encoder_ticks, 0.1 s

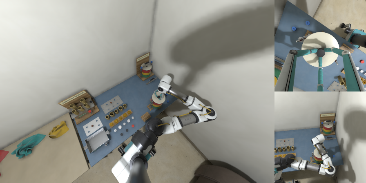R joints 96 127 -91 138 90 -94 -71, 186 -566 195, 0 0 -100, 14 99 0, 25, tips 0 -18 198, 17 11 199, -16 10 199. Torso joints 394. Base. Head -46 59. Camera 33 -61 1103, 36 -37 -86, -72 -69 0
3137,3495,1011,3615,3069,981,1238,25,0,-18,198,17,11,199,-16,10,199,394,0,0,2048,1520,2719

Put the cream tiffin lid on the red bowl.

3137,3492,1011,3612,3069,982,1238,10,0,4,190,-12,-7,185,13,-7,185,394,0,0,2048,1521,2719
